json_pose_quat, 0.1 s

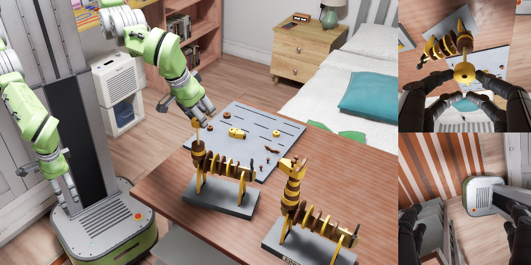R 387 -195 93, -23 0 -97, -97 1 23, 126, tips 18 -74 147, 18 74 147, -18 74 147, -18 -74 147. L 621 175 296, 1 42 -91, -100 2 0, 28, tips 18 22 146, 18 -23 146, -18 -10 143, -18 10 143. Base. Camera 1234 -314 855, -62 48 -62, 63 78 -3
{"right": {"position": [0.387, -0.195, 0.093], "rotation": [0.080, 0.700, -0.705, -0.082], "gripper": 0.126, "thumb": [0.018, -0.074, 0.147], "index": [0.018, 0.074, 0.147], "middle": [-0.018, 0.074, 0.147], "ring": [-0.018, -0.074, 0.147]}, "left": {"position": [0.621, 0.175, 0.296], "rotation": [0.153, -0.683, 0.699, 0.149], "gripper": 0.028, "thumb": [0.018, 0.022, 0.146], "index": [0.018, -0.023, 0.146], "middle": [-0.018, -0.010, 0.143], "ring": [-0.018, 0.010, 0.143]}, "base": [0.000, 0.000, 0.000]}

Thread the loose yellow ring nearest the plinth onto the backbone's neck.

{"right": {"ring": [-0.018, -0.073, 0.147]}, "left": {"position": [0.620, 0.175, 0.271], "rotation": [0.154, -0.682, 0.699, 0.152], "gripper": 0.013, "thumb": [0.018, 0.012, 0.143], "index": [0.018, -0.009, 0.142], "middle": [-0.018, -0.009, 0.142], "ring": [-0.018, 0.009, 0.142]}}
